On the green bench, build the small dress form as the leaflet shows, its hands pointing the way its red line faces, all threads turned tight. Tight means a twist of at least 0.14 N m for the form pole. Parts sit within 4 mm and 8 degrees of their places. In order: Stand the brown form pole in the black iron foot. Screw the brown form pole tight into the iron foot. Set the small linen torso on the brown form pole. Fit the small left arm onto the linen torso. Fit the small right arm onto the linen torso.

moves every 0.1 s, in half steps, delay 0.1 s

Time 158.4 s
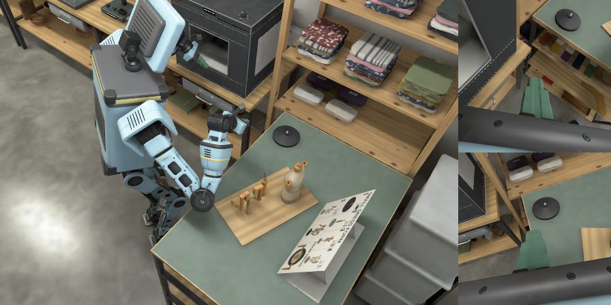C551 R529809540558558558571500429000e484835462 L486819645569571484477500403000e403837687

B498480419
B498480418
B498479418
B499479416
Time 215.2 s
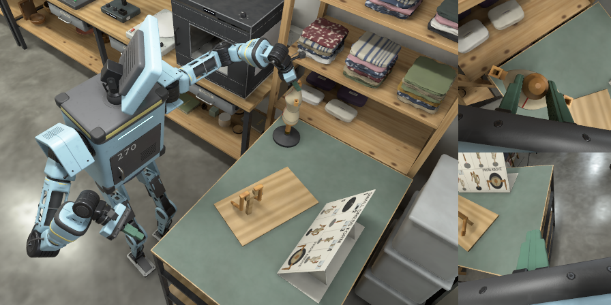C551 R435809406578558475470500405000e342835410 L589796588554584505508501400034e504783627

hold
hold
L498496500
L492490498
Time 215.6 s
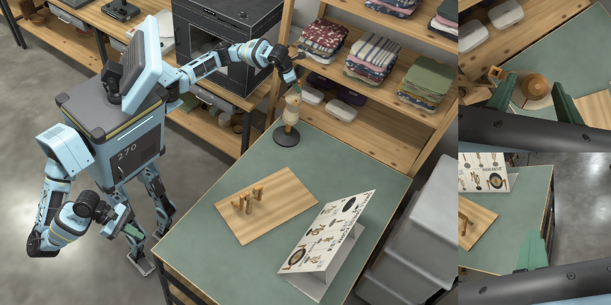C551 R435809406578558475470500405000e342835410 L589796588554584505508501400054e504783627

L485484493500502500500
L470484478500506502500
L455488461500512502500
L442502440500518500500
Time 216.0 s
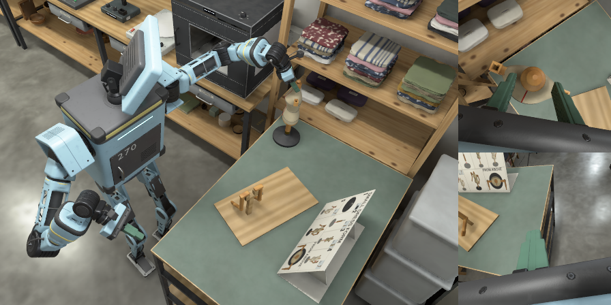C551 R435809406578558475470500405000e342835410 L585794585554584504506501400054e503783628

L435518422500524500500
L437528415502526502500
L440528409502528502500
L443528404502528502500
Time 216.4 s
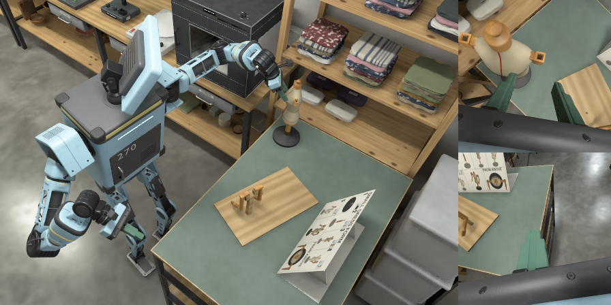C551 R435809406578558475470500405000e342835410 L572796571554584496490502401054e501783630

L445524404500526502500
L450520401500528502500
L454518398502528500500
L457518394502528500500e542498453
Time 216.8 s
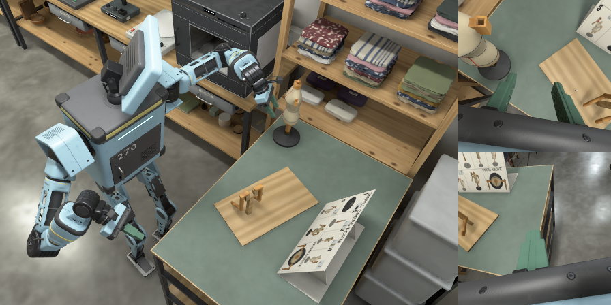C551 R435809406578558475470500405000e342834410 L559802550551585486469503405054e506783625

L459516396500526502500e541496447
L459514396500526502500
L457522396502528502500
L456518398500528500500
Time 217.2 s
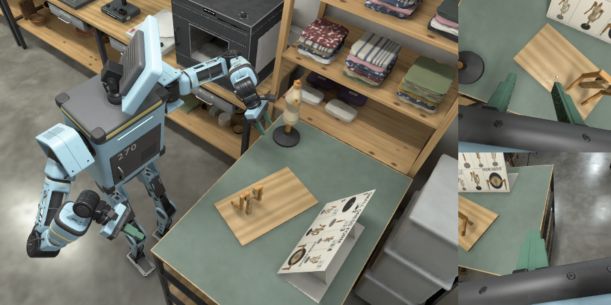C551 R435809406578558475470500405000e342835410 L549806527547585477451503413054e516784612

L454522398500528500500
L454524402502526500500
L454526402502526500500
L452528401500528500500e521506423
